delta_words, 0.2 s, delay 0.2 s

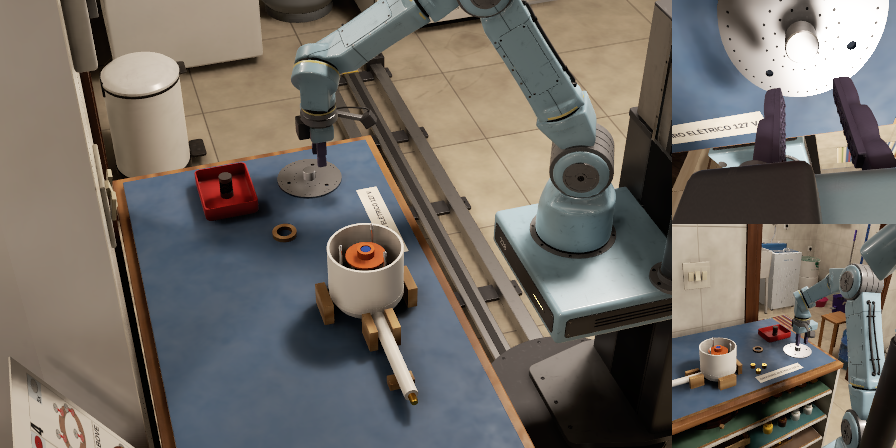R -65 1224 1728, 0 100 -1, -24 1 97, 34. Camera 2172, -2 62 78, 100 3 0

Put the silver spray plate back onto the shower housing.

R left 13 down 11 near 4 tipaway 0
